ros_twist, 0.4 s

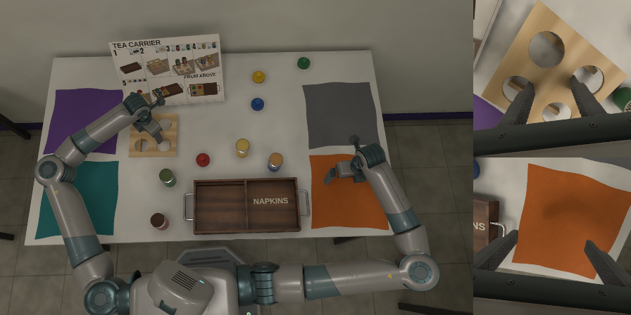R 403 -579 143, 0 0 -100, 0 -100 0, 128. L 672 136 62, 0 0 -100, -75 -67 0, 64. Base. Camera 95 -155 1417, 32 -3 -95, -8 -100 0

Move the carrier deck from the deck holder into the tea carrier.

right_twist: {linear: {x: 0.000, y: 0.000, z: 0.000}, angular: {x: 0.00, y: 0.00, z: 0.00}}
right_gripper: {position: 0.128}
left_twist: {linear: {x: -0.083, y: -0.067, z: 0.104}, angular: {x: 0.00, y: 0.00, z: 0.00}}
left_gripper: {position: 0.050}
cmd_vel: {linear: {x: 0.000, y: 0.000}, angular: {z: 0.000}}
